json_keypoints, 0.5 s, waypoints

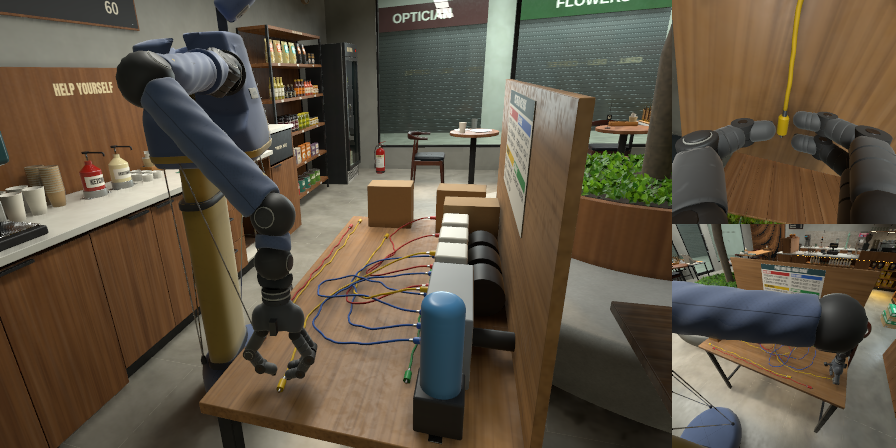R 365 -1012 32, -2 -7 -100, 100 -4 -2, 19, tips 0 -22 159, 15 20 160, -15 20 160. Base. Camera 543 -1743 637, -5 94 -34, 100 4 -5
{"arm": {"points": [367.7, -1003.4, 151.4, 345.7, -1010.8, 32.0, 384.8, -1012.5, 31.3], "thumb": [0.0, -21.7, 158.7], "index": [15.2, 19.8, 159.9], "middle": [-15.2, 20.2, 159.8]}, "base": [0.0, 0.0, 0.000]}

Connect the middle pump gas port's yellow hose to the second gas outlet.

{"arm": {"points": [365.9, -1002.2, 122.6, 344.2, -1011.7, 3.3, 383.9, -1009.0, 2.5], "thumb": [0.0, -22.1, 158.7], "index": [15.2, 20.1, 160.0], "middle": [-15.2, 20.5, 159.9]}, "base": [-0.1, 0.0, 0.000]}
